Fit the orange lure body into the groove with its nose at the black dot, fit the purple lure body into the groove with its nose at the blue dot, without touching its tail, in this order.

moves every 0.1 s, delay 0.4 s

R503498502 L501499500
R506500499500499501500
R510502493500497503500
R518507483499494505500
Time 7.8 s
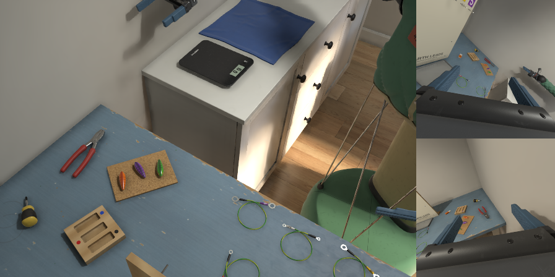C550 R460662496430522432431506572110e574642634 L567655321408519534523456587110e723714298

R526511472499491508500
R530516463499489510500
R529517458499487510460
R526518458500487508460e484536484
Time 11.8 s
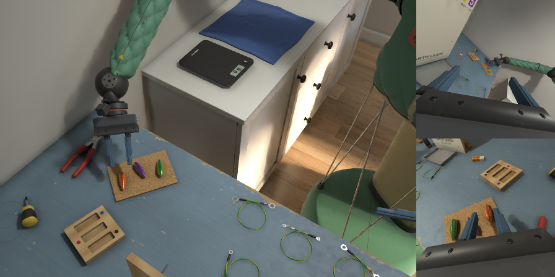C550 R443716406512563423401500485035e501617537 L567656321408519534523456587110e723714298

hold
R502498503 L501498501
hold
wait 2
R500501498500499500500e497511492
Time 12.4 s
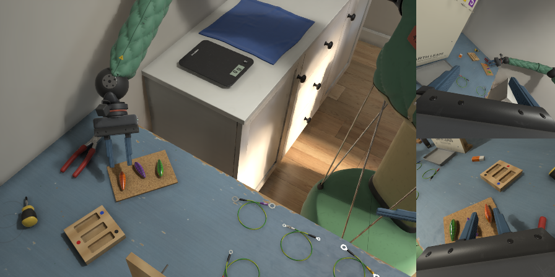C550 R443716406511563423401500485035e501616537 L567656321408519534523456587110e723714298

R500505496e496518492
R501512493500498500500e495524489
R501515492500497500494e495526487
R501515493e495523485
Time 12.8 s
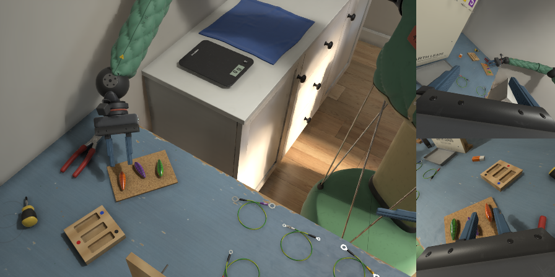C550 R443716405512563423401500484035e501617537 L567656321408519534523456587110e723714298

R501512496500499500500e496517486
R502509499
R501504500
L501498502
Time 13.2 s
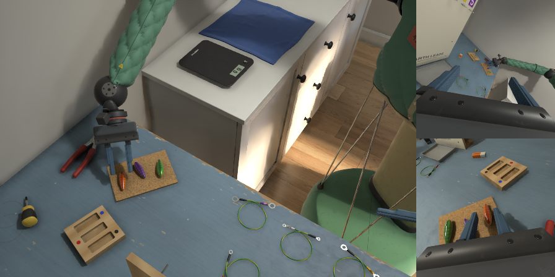C550 R443722402514563424402500482029e500625535 L567656321408519534523456587110e723714298

hold
R500499501500500500486
hold
hold
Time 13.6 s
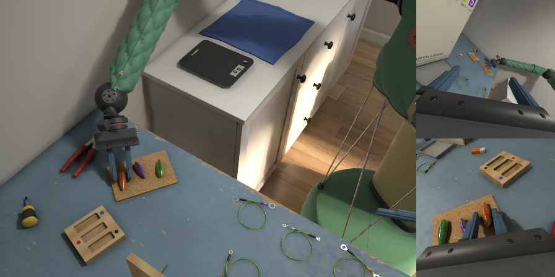C550 R443725401515563424402500481029e499627534 L567656321408519534523456587110e723714298

R501498502
hold
hold
hold
hold
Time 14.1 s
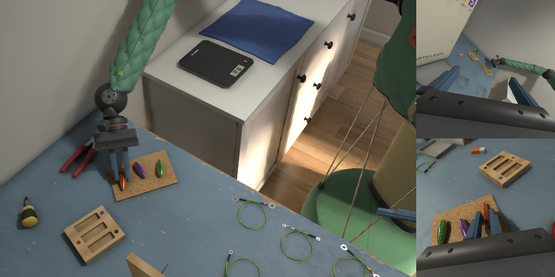C550 R443725401515563424402500481017e499627533 L567656321408519534523456587110e723714298

hold
R500498501
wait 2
R501498501
hold
R501497501
R500493501
R500487501
R500481499500501500500
R500478496500503500500
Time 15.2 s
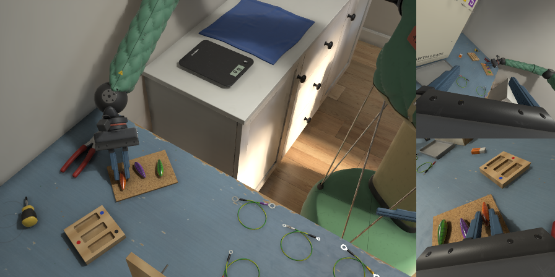C550 R443725401515563424402500481017e499626534 L567656321408519534523456587110e723714298

R500481489500508500500
R499485482500513500500
R498490476500516500500
R498494474500518501500
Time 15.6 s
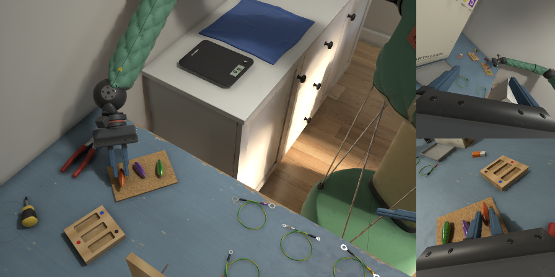C550 R443718401513563424401500483017e500622534 L567656321408519534523456587110e723714298

R498498473500519501500
R498498474500519500500
R498498473500519500500
R498498473500519500500
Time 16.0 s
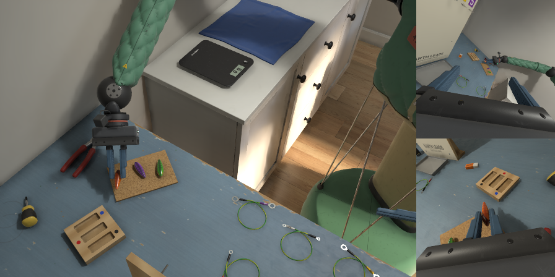C550 R442714392499563423400500501017e500614528 L567656321408519534523456587110e723714298

R498498473500519501500
R497498474500519501500
R497499473500519500500
R497499474500519500500e513488439
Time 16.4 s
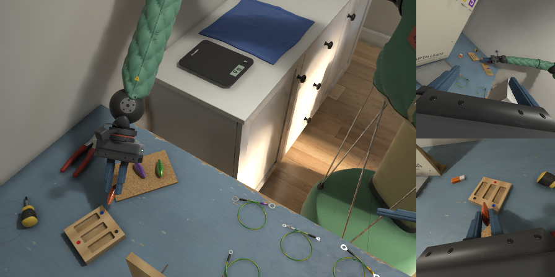C550 R441714381478563426404500528017e501605512 L567656321408519534523456587110e723714298

R497501475500519501500e511499447
R498503477500518501500e510505452
R499505480500516500500e509509455
R499503484500513500500e508509463
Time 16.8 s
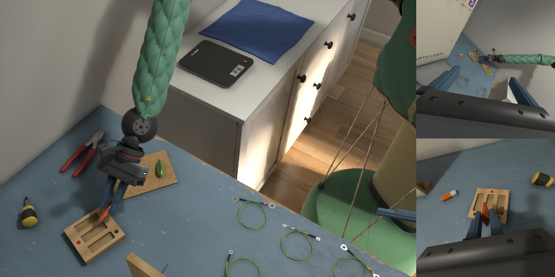C550 R439714368457563435417500556017e505596490 L567656321408519534523456587110e723714298

R500502489500509500500e505511473
R501501494500505500500e503510482
R500500499e501509489
R500499500500501501500e501507491
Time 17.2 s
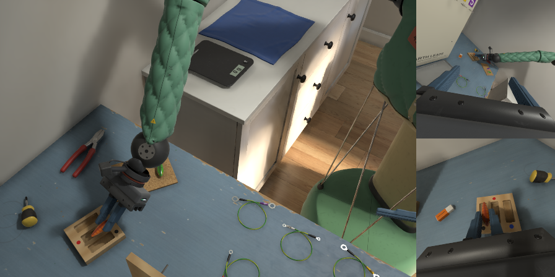C550 R438717359443563447432500573017e509597475 L567656321408519534523456587110e723714298

R501498501e501506492
hold
hold
R500500501e499509495
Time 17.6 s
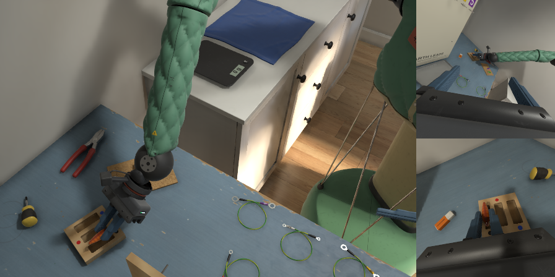C550 R437717357441563450435500576017e509598472 L567655321408519534523456587110e723714298

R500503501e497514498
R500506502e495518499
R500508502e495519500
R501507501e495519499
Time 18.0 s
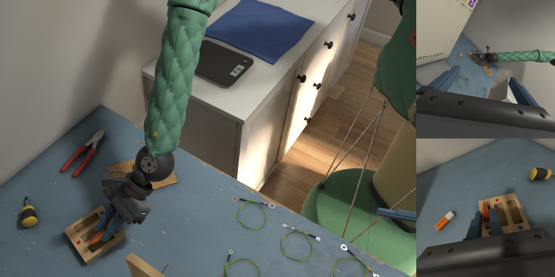C550 R438717356440563450435500576017e509599473 L567656321408519534523456587110e723714298

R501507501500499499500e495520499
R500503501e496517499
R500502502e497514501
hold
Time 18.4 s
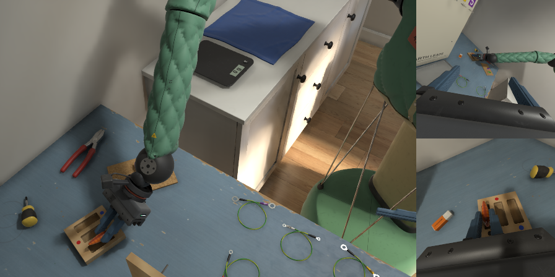C550 R438721357440563450435500576017e506604475 L567656321408519534523456587110e723714298

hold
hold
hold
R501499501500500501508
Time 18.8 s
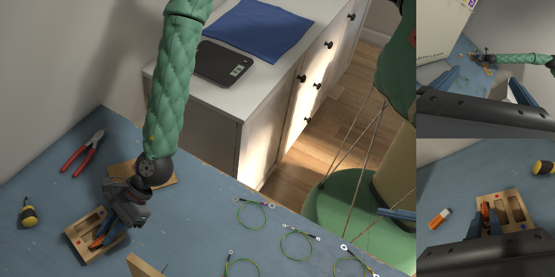C550 R437722357441563450435500576017e505608478 L567656321408519534523456587110e723714298

hold
hold
hold
hold
hold
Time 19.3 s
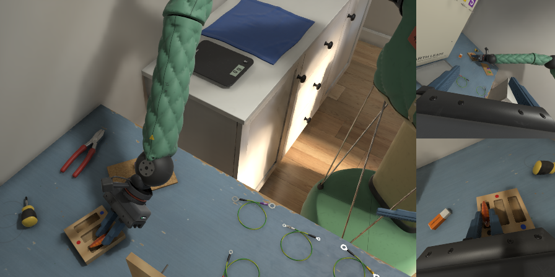C550 R438722356441563449435500576025e505608478 L567656321408519534523456587110e723714298

hold
hold
hold
hold
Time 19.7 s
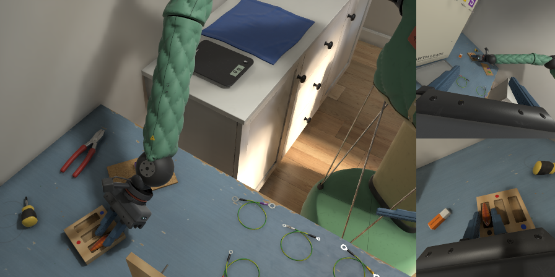C550 R438722356441563449435500576025e505608478 L567656321408519534523456587110e723714298

hold
hold
hold
hold
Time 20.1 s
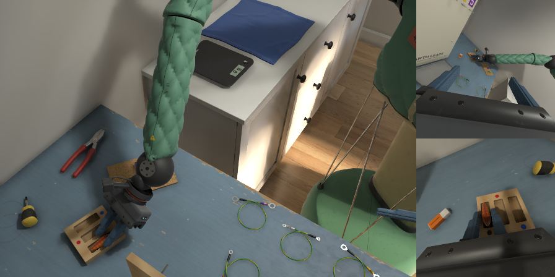C550 R438722356441563449435500576025e505608478 L567656321408519534523456587110e723714298

R500493502
R501488502e500502499
R501483502e498503506
R501482504500498499500e496505511
R502482509500494499500e495503520
R504487516500489500510e493506528
R505491522499485500500e492508534
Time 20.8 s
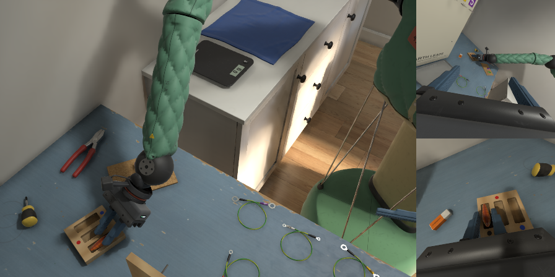C550 R438719357441563450435499576025e504607481 L567656321408519534523456587110e723714298

R506495525499482500500e494506533
R506498527500481500500e498497526
R508499527500480500500e501489515
R507498526500480500500
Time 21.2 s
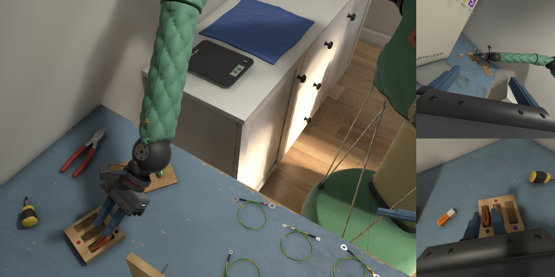C550 R439714361447563444427500568025e501608495 L567656321408519534523456587110e723714298

R507499527500480500500
R507498527500481500500
R507500528500481499500
R507499528500481499500e501496505
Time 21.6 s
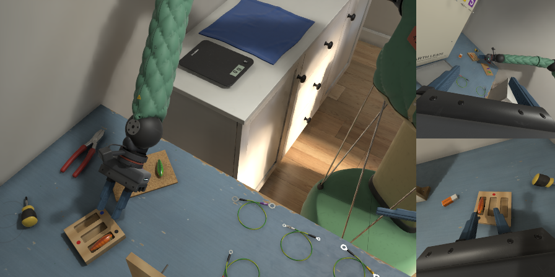C550 R441713373466563430410499543035e501604506 L567656321408519534523456587110e723714298

R507499527500481500500e499504509
R506499527500481500500e498508511
R507499528500480500500e497511511
R507499527500481500500e496515513
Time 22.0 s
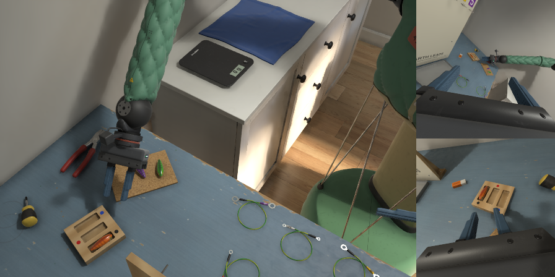C550 R444713383487563424401500517035e503599511 L567656321408519534523456587110e723714298

R507499527500481500500e496518513
R506499527500481499500e496522514
R507500528500480499500e495525512
R506502528500481500500e496524511
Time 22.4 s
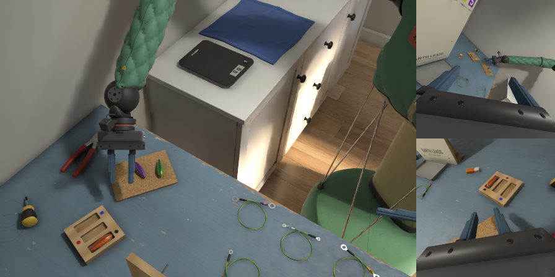C550 R447713394508563423401499489035e502601520 L567656321408519534523456587110e723714298

R507503526500482500500e495527508
R506503522500485500500e496527508
R504503518500488500500e496526505
R503502513500491500500e497521502
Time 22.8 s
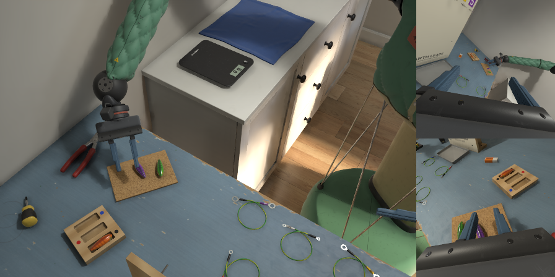C550 R450714404527563427406500465035e501608527 L567656321408519534523456587110e723714298

R502501508500494500500e497518498
R501499504
hold
hold
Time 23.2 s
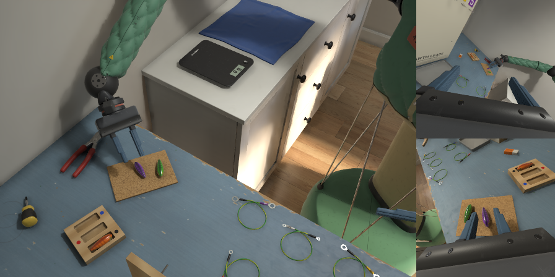C550 R451715413541563434415500447035e500616532 L567656321408519534523456587110e723714298

R501498501
R501499501
R502502499e498511495
R503505497e497517495
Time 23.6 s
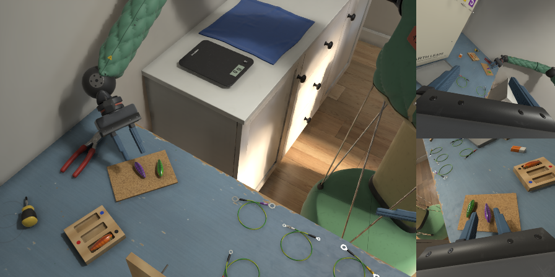C550 R452716414543564436417500444035e500618533 L567656321408519534523456587110e723714298

R504510496500500499500e497522495
R504514495500500499494e496528494
R504515495e497526494
R503512497e498525497
R502508499
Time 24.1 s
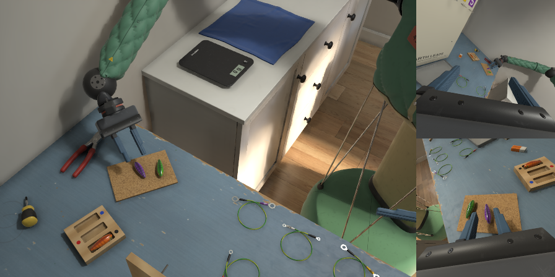C550 R453718412544563436417500444035e500622534 L567656321408519534523456587110e723714298

R501505501
Re499511495
hold
hold
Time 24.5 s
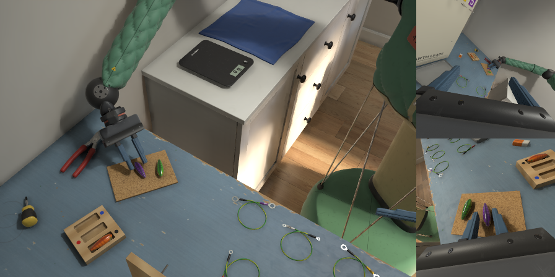C550 R454724411544563436417501444029e499630534 L567656321408519534523456587110e723714298

R500498501499500500486
hold
hold
hold
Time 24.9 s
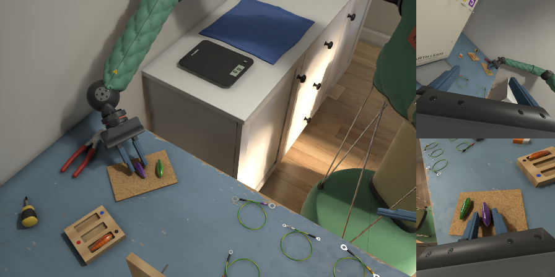C550 R454725410544563436417501444029e499631535 L567656321408519534523456587110e723715298

hold
hold
R501493501
R501487501
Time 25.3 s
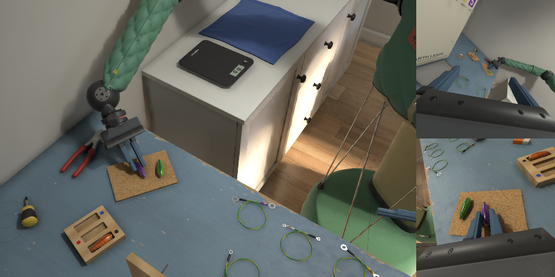C550 R453725410544563436417500444017e499632535 L567656321408519534523456587110e723715298

R500480500500502500500
R498477498500504500500
R495478493500508500500
R493485488500512500500e500490494
R490491484500516500500e499493492
R489495483500518501500
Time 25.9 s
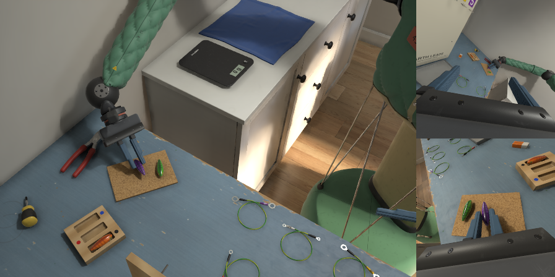C550 R453718410542563435416500446017e500628537 L567656321408519534523456587110e723715298

R489498483500519500500
R489498484500519500500
R489498483500519500500
R489498483500519501500
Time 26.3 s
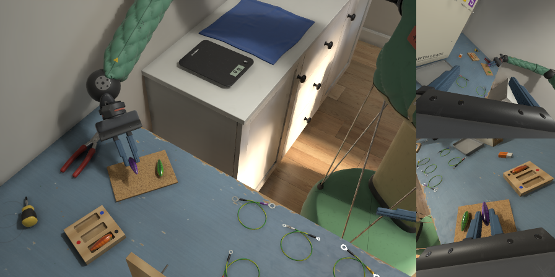C550 R449714403527563427406500465017e500623537 L567656321408519534523456587110e723714298

R489498482500519501500
R489498482500519501500
R489498483500519500500
R490499483500519500500
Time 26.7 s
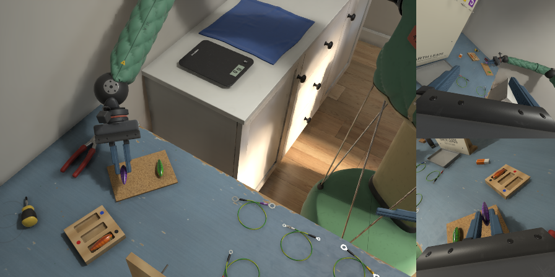C550 R445714397510563423401501488017e500619533 L567656321408519534523456587110e723714298

R488498483500519500500
R489498483500518501500
R489498483500518501500
R490499484500519500500
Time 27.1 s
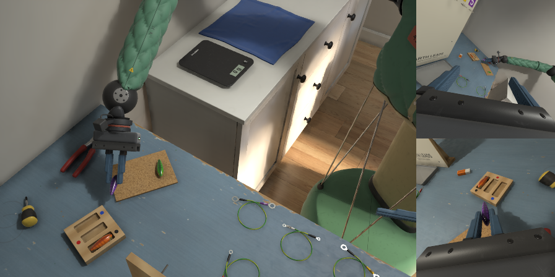C550 R440714389489563424401501515017e500611524 L567656321408519534523456587110e723714298

R489499484500519500500
R489499484500519501500e509488448
R489501484500518501500e506500455
R490503485501518500500e505506460
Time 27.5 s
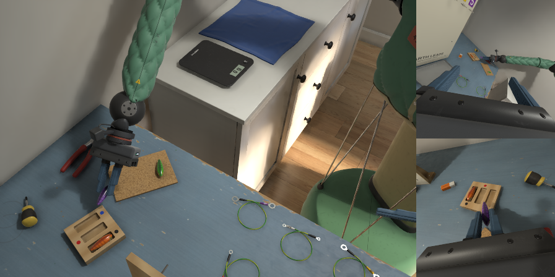C550 R435714382469563429409500541017e502601507 L567656321408519534523456587110e723714298

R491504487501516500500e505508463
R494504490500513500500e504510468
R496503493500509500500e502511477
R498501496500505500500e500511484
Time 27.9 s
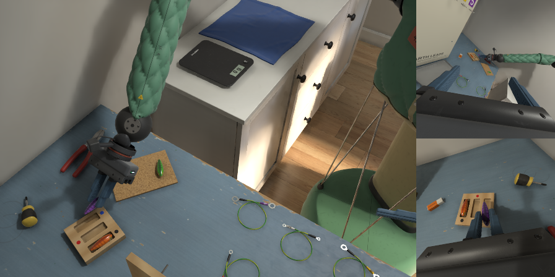C550 R430715375451563440423500563017e505598491 L567656321408519534523456587110e723714298

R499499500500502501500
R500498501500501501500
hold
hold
